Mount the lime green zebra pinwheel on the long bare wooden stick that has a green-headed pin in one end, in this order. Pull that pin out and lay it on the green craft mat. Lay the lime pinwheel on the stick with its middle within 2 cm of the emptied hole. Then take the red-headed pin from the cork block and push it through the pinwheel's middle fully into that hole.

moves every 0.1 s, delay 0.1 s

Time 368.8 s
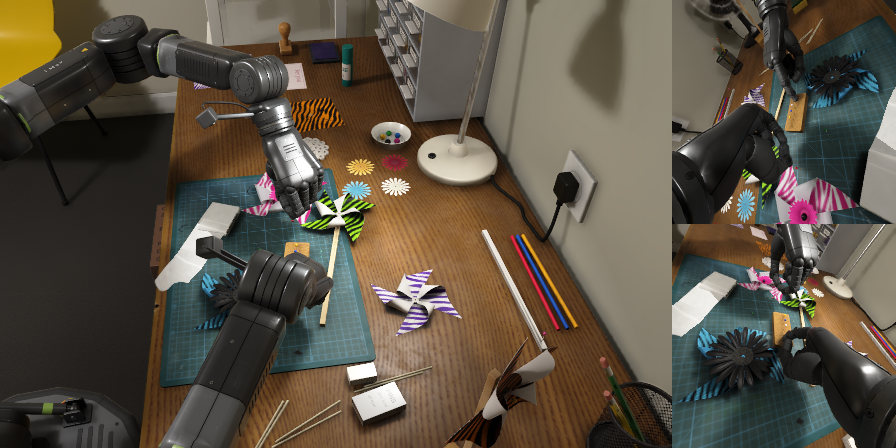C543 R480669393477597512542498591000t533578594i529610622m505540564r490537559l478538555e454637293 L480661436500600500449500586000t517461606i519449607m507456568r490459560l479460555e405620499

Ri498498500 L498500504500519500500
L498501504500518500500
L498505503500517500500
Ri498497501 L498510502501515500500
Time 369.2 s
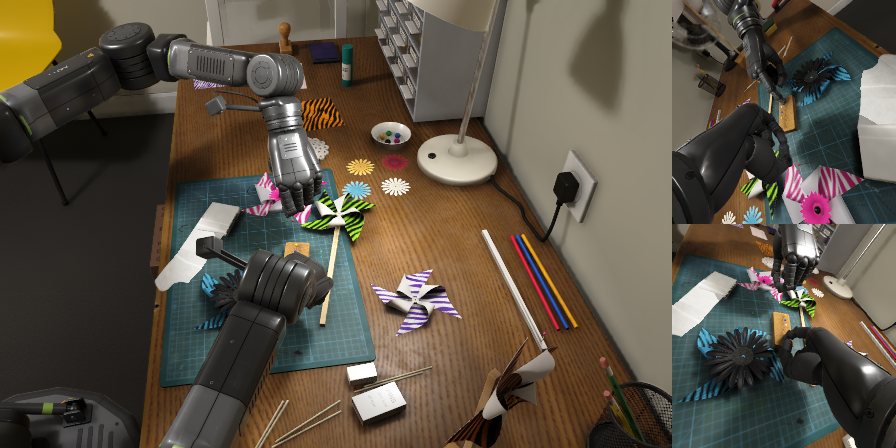C543 R480669393477597512542498591000t533578594i529610621m505540564r490537559l478538555e454637293 L480662438500600500473500596000t517461606i519449607m507456568r490459560l479460555e408622497

L498513501501512500500
Ri498496501 L498514501500509500500
Ri498496502 L498512501500508500500
L499507500
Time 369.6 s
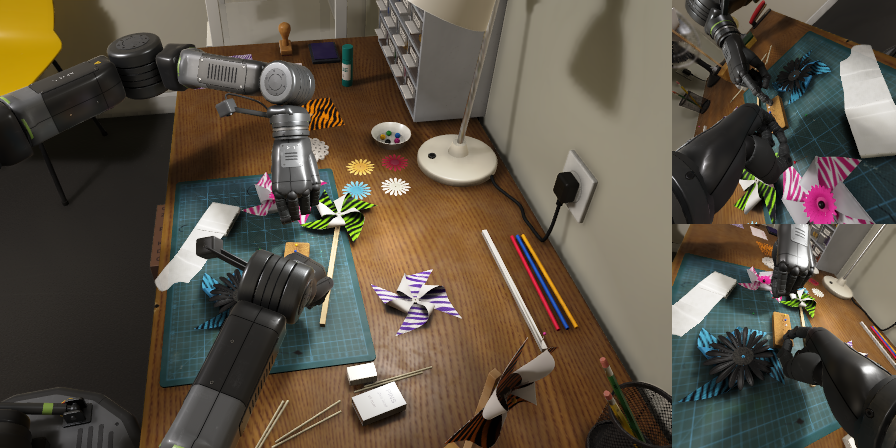C543 R480669393477597512542499591000t533578594i529610621m505540564r490537559l478538555e454637293 L479666438500600500490500600000t517461606i519449607m507456568r490459560l479460555e410625495

Ri498495502 Lt501497499
Ri498497501
Li500502499
Lt500498499
hold
Ri499496502
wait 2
L499500500496500500500
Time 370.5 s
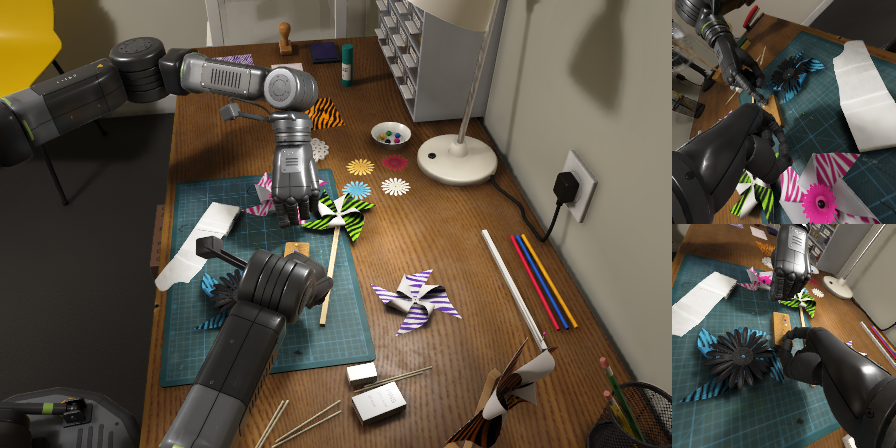C543 R480669393477597512542498591000t533578594i529610622m505540564r490537559l478538555e454637293 L479668438500600500494500600000t517460606i519449607m507456568r490459560l479460555e411626494

L498502500490500500500
Ri498497501 L497505500487500500500t500499499i500501499e494514507
Re502497502 L497507500488500500500
L498508500492500499500
